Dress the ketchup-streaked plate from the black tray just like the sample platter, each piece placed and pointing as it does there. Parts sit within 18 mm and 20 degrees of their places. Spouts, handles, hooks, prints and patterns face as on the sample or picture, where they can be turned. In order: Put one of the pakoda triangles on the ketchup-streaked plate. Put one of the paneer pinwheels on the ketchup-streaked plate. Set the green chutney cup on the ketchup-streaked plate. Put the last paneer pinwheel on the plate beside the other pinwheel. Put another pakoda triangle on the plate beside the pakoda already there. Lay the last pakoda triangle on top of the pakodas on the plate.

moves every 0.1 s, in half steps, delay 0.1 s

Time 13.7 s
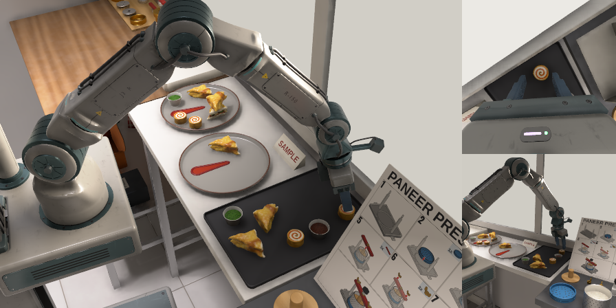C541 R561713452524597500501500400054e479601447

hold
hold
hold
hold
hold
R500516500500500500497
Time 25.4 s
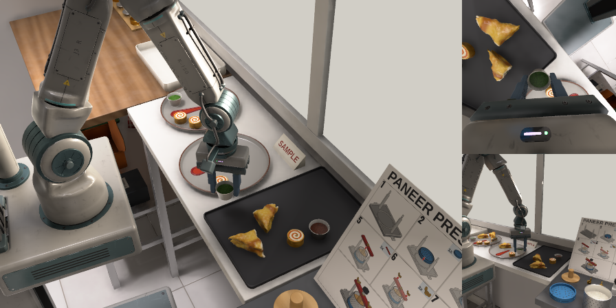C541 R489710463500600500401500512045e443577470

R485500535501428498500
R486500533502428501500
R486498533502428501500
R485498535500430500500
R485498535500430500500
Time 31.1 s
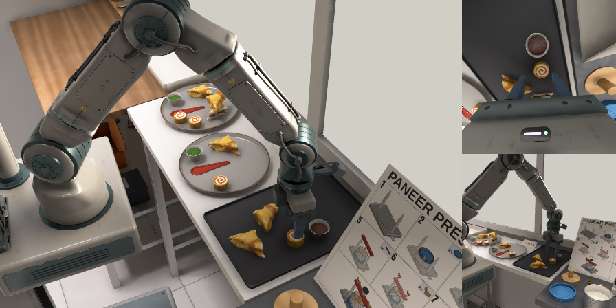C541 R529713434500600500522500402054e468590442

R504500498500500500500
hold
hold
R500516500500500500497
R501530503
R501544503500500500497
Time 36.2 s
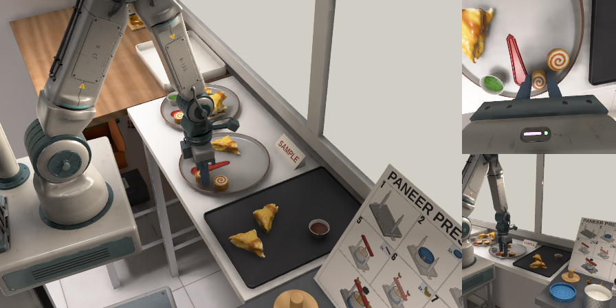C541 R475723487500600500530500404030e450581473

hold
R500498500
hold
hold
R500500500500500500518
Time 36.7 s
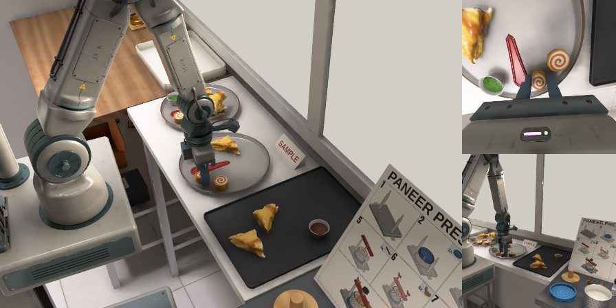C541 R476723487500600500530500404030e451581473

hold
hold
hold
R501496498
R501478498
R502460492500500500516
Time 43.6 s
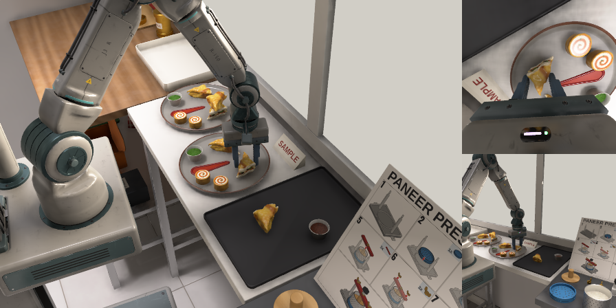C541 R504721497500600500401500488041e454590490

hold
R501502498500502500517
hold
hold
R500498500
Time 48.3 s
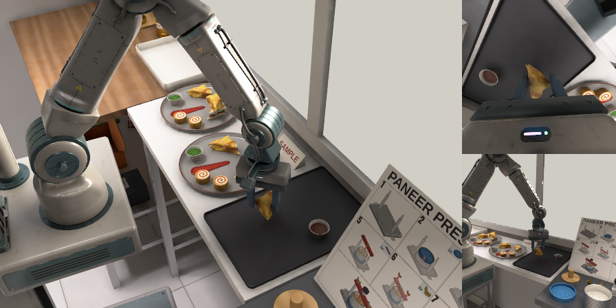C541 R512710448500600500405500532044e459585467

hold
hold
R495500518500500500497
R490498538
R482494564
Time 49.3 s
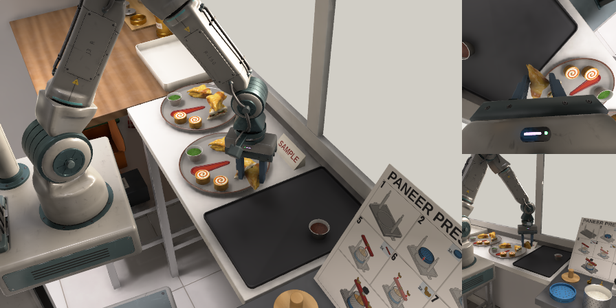C541 R506708471500600500405500532041e450582476

R475500594
R476508583500500500500
R483522559
R490530534
R498528512
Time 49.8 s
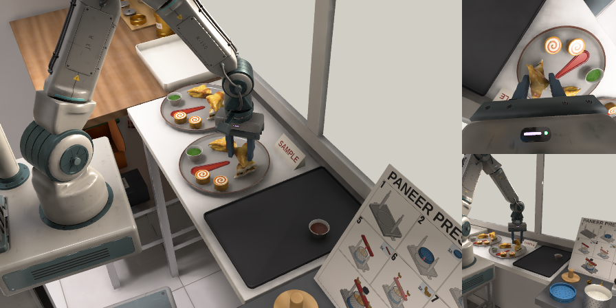C541 R500711492500600500405500533040e445584487

R501520503
R500510500
hold
hold
R501500498500500500520
hold
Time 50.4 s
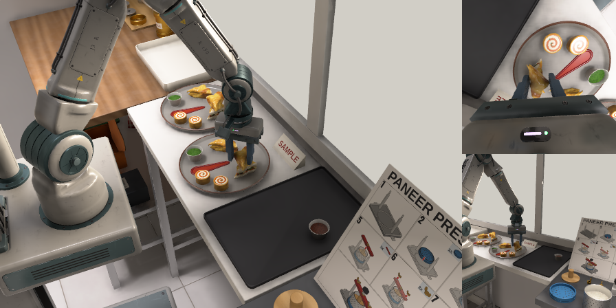C541 R500714493500600500405500532040e447585488

hold
hold
R500496500
R500482500
R500464500
R498440499
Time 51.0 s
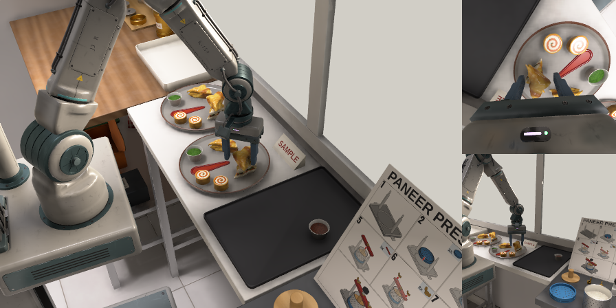C541 R500712492500600500405500532060e445584487

R494422499500500500540
R482412495500500500540
R468414487500500500539
R453424478
R448436475
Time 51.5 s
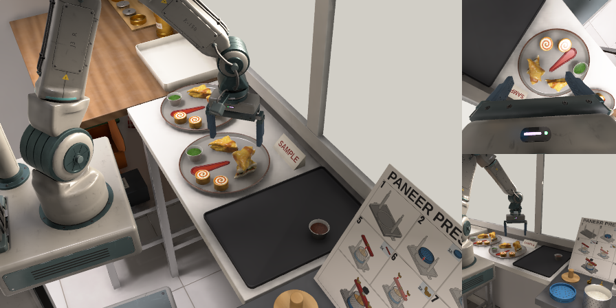C541 R497694491500600500405500533110e433576479

R453454478
R463470484
R480486491
hold
hold
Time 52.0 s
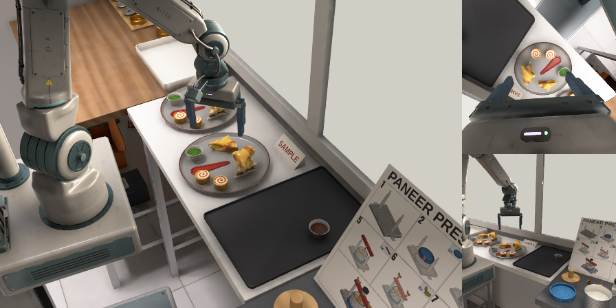C541 R486683486500600500406500533110e421569465

hold
hold
R500498500
hold
hold
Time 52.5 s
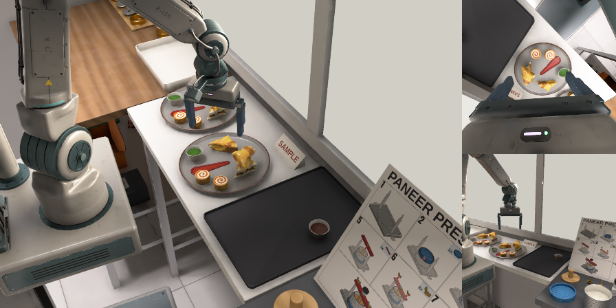C541 R486683486500600500406500533110e421569465

hold
hold
hold
hold
hold
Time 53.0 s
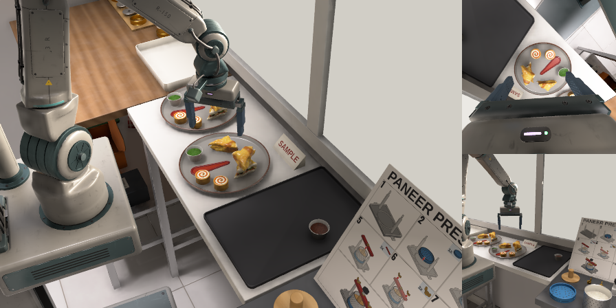C541 R486683486500600500406500533110e421569465

hold
hold
hold
hold
hold
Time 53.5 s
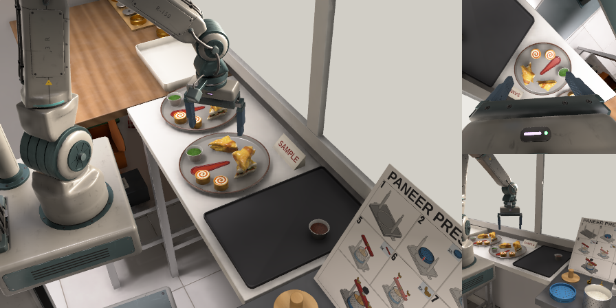C541 R486683486500600500406500533110e421569465

done
